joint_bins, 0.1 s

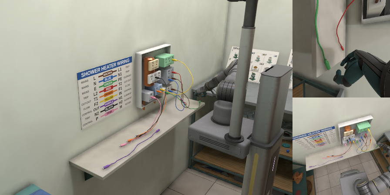R joints 79 72 36 68 27 23 -139, 465 -461 44, 29 -51 -81, 87 50 0, 8, tips 15 25 90, 15 54 92, 5 37 62. Torso joints 589. Base. Camera -510 1363 835, 59 -72 -37, -77 -63 1

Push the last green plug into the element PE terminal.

129 130 129 129 128 126 126 27 128 127 128 128 129 128 128 128 128 128 128 128 128
